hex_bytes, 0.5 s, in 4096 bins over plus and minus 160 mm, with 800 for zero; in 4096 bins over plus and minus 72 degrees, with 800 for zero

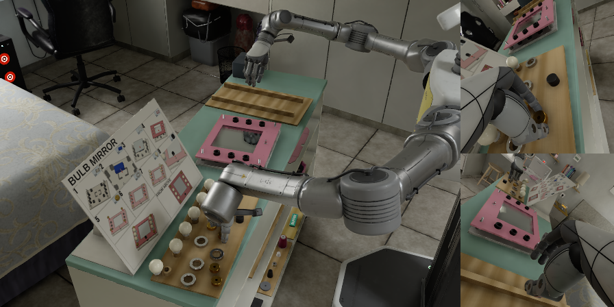R 92 793 1570, -10 98 -14, -57 -17 -80, 36, tips 14 25 134, 26 77 135, 7 77 135, -11 43 72. L -23 895 872, 0 100 0, 14 0 -99, 11, tips 15 -29 134, 17 -67 136, 7 -47 78, -11 -43 69. Base. Camera 1740, 0 59 81, 100 1 0

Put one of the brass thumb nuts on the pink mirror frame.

800800800800800800A768008008008008008008008008008008008008207186E28018047A3FFF8037E17F87F981E7FB8017FD7CF8007F97C6800800800
